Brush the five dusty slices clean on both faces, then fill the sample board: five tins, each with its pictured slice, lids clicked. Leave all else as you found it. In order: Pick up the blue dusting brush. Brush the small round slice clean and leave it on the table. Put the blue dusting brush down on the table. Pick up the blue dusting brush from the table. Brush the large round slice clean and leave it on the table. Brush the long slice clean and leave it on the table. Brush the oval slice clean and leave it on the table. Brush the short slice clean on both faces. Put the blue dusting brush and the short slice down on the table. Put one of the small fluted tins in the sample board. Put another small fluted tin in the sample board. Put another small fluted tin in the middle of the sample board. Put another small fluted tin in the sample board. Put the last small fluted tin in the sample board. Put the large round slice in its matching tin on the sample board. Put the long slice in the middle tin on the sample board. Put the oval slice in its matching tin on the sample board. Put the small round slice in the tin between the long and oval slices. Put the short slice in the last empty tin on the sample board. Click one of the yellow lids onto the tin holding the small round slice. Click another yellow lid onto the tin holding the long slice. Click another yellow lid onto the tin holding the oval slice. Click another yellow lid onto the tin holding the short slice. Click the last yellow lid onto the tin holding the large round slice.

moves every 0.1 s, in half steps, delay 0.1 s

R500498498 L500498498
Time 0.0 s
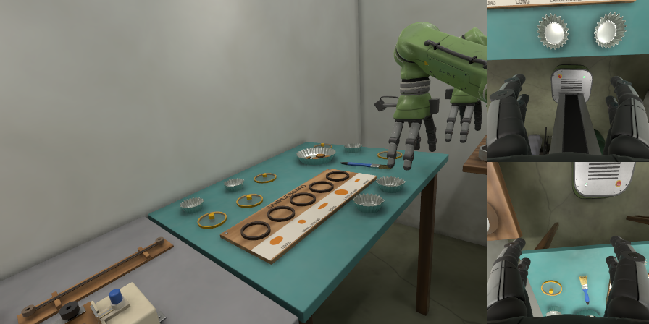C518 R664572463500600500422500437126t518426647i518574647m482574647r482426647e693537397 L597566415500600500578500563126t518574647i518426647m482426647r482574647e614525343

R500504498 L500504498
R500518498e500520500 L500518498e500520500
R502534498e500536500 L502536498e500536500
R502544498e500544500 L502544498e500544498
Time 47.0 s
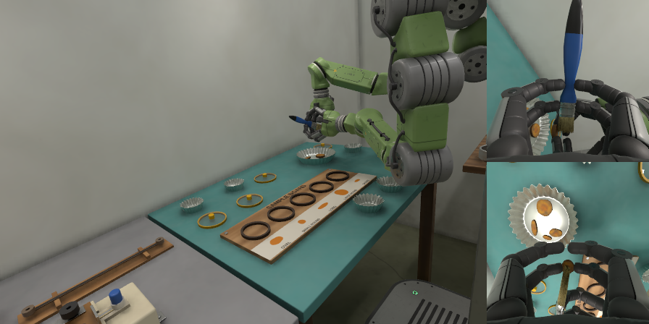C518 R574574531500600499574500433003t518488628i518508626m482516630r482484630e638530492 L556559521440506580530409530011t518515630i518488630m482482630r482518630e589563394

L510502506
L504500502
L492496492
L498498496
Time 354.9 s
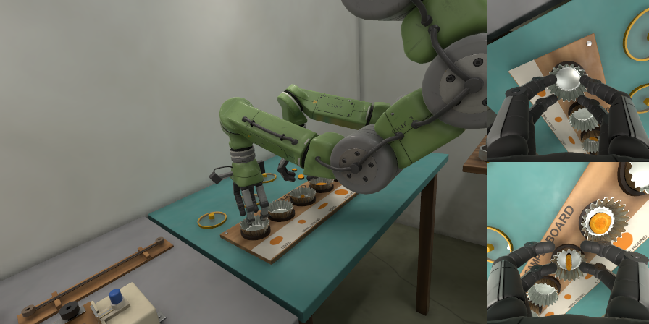C518 R535590460501600506598500482034t519475631i518525631m482525631r482475631e604542427 L494589411500600500467500595034t519526647i518475647m482475647r482525646e547543358

R519502602500498500500
R519500600
R519500600502498500500
R519504598
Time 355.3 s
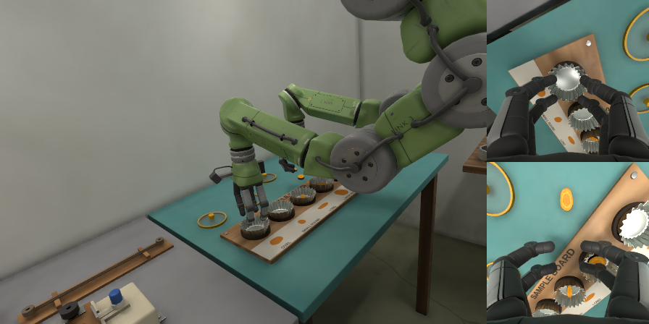C518 R539590482501600505599499483034t519475631i518525631m482525631r482475631e600540436 L494589412500600500467500595034t519526647i518475647m482475647r482525646e547543358

R517518590502498500500
R515528578
R511524550
R506510524
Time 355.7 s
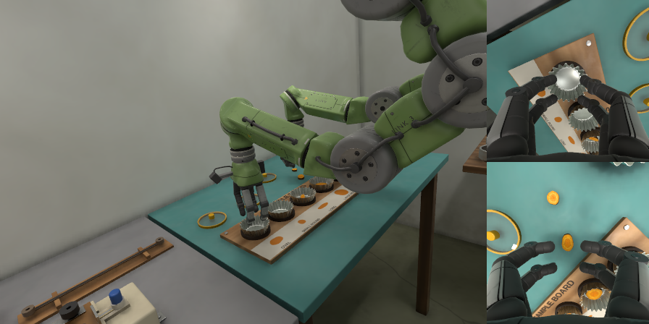C518 R542594501502600505599499484034t519475631i518525631m482525631r482475631e597538445 L494589412500600500467500595034t519526647i518475647m482475647r482525646e547543358

R502502504
hold
hold
hold
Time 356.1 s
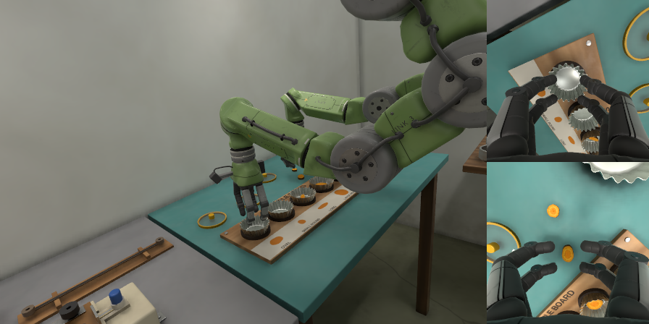C518 R543595505502600506599499484034t519475631i518525631m482525631r482475631e597538447 L494589411500600500467500595034t519526647i518475647m482475647r482525646e547543358

R500532498500502502500
R498560496500504502500
R500558496
R500534498
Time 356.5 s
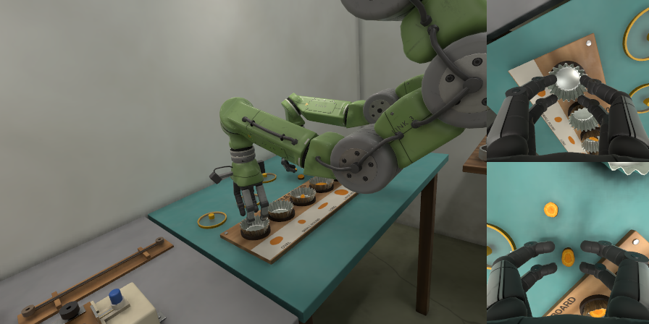C518 R542602504501600506599500483034t519475631i518525631m482525631r482475631e597541447 L494589412500600500467500595034t519526647i518475647m482475647r482525646e547543358

R502516498
hold
hold
hold
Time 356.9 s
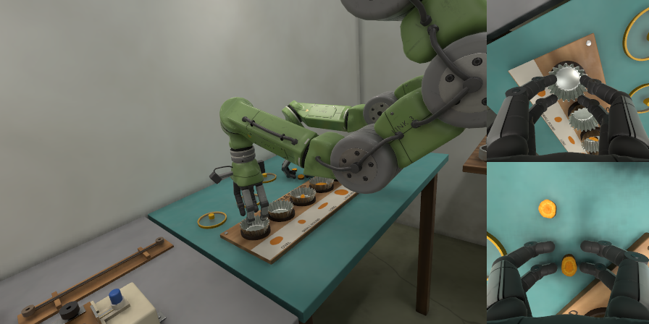C518 R542606504501600506598500483034t519475631i518525631m482525630r482475630e597542447 L494589411500600500467500595034t519526647i518475647m482475647r482525646e547543358

R502502498t500503500i500497500m500498500r500502500 L480474478500492500500
Rt500508500i500491500m500492500r500508500 L459450455500484500500
Rt500500499i500499500m500499500r500501500 L441448435500476500500
R502500498t500502499i500496498m500496499r500504499 L431460425500472500500
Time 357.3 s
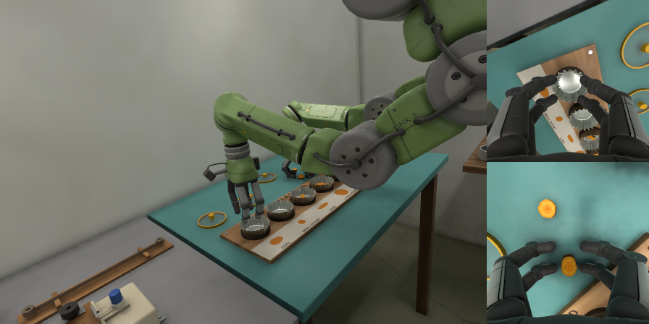C518 R542606504501600506598500483028t519478631i518522631m482523630r482477630e597542447 L490584407500600500462500593034t519526647i518475647m482475647r482525646e546540358

Rt500504498i500493496m500493497r500507497 L425466417498470500500
R500498500t500507497i500490495m500490496r500510496 L427468413498470500500
Rt500505498i500492497 L433468411498470500500
Rt500504499i500495499m500491497r500509497 L439470407498472502500
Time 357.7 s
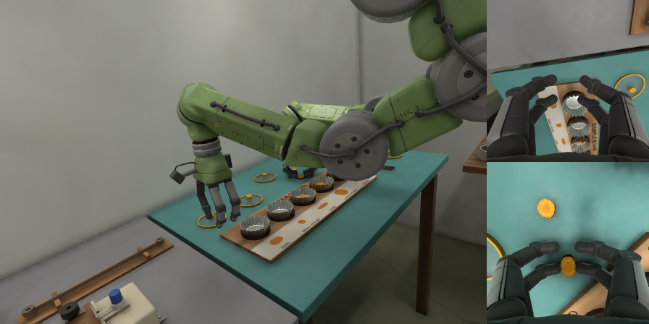C518 R542607504501600506598500483016t519483629i518515627m482518629r482482629e597542447 L475577391501600501444500583034t519526647i518475647m482475647r482525646e541535358

L443470403498474502500
R502496498 L447472399498474502500
R502488500 L449472399498474502500
R502474500 L451472399498476500500
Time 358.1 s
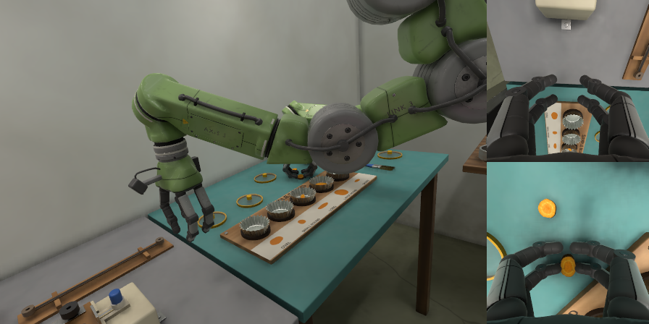C518 R542606504501600506598500483008t519487628i518510626m482518629r482482629e597542446 L462571371500600500429500570034t519526647i518475647m482475647r482525646e534531355

R500444498 L453472397500476500500
R498422492 L457474403500476502500
R486430470 L473482438498484502500
R473456444
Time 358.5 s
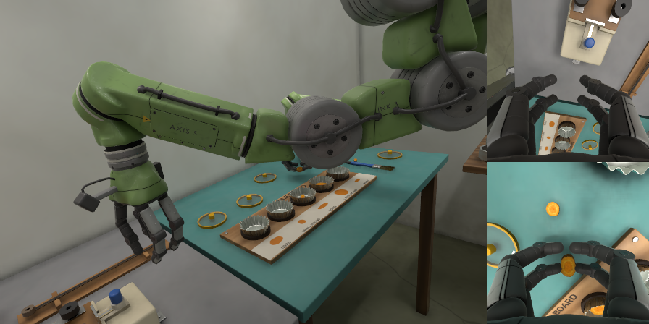C518 R542596504501600506598501483007t519487628i518510626m482518629r482482629e597539446 L452566350501600501417500556034t519526647i518475647m482475647r482525646e525526351

R459480421
R451492409
R449498401500502500500
R449498401
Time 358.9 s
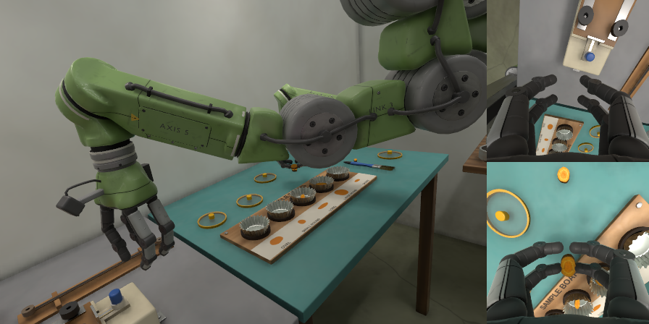C518 R534590489501600506598500483007t519487628i518510626m482518629r482482629e595539440 L451565347500600500416500554034t519526647i518475647m482475647r482525646e524525350

R451500401
R451500401
R449500401
R449498403
